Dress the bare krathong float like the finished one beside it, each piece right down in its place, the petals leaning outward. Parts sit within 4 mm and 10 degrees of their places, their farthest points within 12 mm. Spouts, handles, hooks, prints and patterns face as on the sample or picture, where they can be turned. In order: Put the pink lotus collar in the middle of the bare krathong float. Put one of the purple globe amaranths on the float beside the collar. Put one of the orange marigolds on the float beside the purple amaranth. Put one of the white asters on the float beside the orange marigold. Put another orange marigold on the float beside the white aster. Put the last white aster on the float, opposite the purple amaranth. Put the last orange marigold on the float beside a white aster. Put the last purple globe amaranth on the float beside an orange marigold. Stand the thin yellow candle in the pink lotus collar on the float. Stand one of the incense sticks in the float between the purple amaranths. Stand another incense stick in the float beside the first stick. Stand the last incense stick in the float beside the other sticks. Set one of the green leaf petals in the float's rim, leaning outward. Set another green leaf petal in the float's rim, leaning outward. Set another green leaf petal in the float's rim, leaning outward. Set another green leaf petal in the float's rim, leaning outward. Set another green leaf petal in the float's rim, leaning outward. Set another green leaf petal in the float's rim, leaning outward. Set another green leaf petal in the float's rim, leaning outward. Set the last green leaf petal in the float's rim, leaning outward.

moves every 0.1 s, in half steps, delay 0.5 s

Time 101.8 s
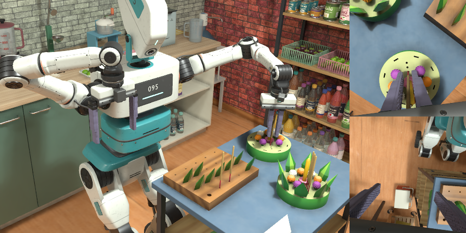C527 R459664532500600500574500567128e386614534 L605703610500600498400500500020e585637684

L487446405e491454404
L476458391e485458393
L467466386
L455472389500488498500
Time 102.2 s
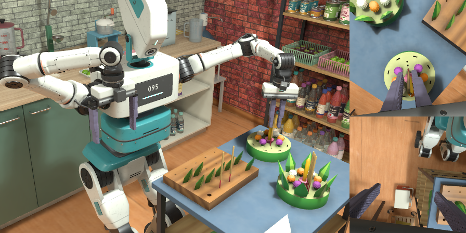C527 R459664532500600500574500567128e386614534 L605689606500600498400500500020e585631679

L442476393500466498500
L429478402500446500500
L419482410500432500500
L409488422500426500500e447476431
